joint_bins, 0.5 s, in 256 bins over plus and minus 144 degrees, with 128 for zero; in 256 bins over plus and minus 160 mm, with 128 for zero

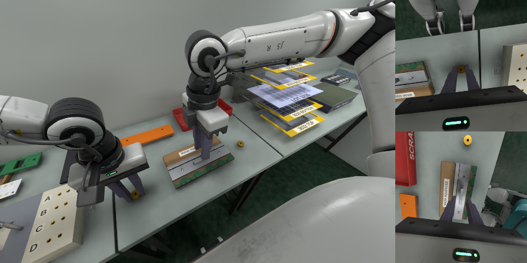R joints 120 43 -106 121 -69 84 -19, 363 -157 85, 0 0 -100, -100 -4 0, 32. L joints 124 18 -120 116 -66 62 86, 354 58 19, 0 0 -100, -5 100 0, 24. Torso joints 229. Base. Camera 144 -36 403, 65 -32 -69, -44 -90 0

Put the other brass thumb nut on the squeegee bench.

128 128 126 128 128 127 128 64 128 128 128 128 128 128 128 92 128 128 128 128
